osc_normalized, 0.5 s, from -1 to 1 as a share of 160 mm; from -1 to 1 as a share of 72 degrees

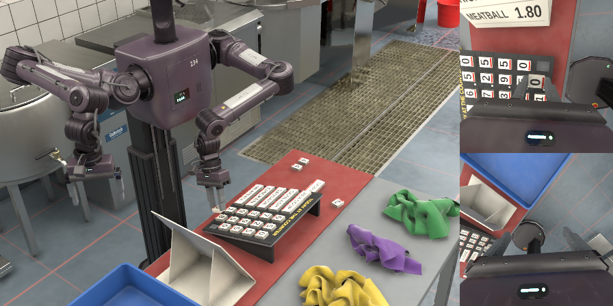R 289 -502 318, 0 0 -100, -68 -73 0, 110. L 356 -131 92, 31 -20 -93, -95 -4 -30, 33. Base. Camera 1336 -1087 1145, -58 61 -53, 75 66 -6

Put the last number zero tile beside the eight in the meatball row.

[0.000, 0.003, 0.001, 0.000, 0.000, 0.000, -1.00, -0.024, -0.165, -0.169, -0.005, -0.012, 0.010, 0.56, 0.000, 0.000, 0.000]
